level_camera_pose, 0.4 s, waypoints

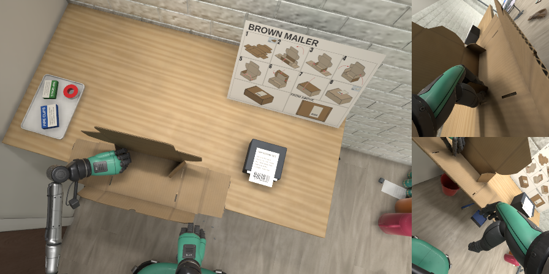R -57 936 -98, -2 99 -14, 3 14 99, 80, tips 15 0 125, 22 94 126, 4 94 126, -12 95 122, -28 95 107. L -284 1006 172, 22 90 37, -97 23 0, 0, tips 13 -38 122, 21 -53 126, 4 -50 123, -12 -57 121, -27 -63 109. Base. Camera 1874, 0 97 25, 100 0 0
R486734225498599486503514599080t500500500i500500500m500500500r500500500l500500500 L429751293522590537403523500000t500500500i500500500m500500500r500500500l500500500 B500500500

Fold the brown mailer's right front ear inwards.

R487744233499599485502515599080t500499500 L429756293522591536403523501000t503489497i499513496m500502499l500499500
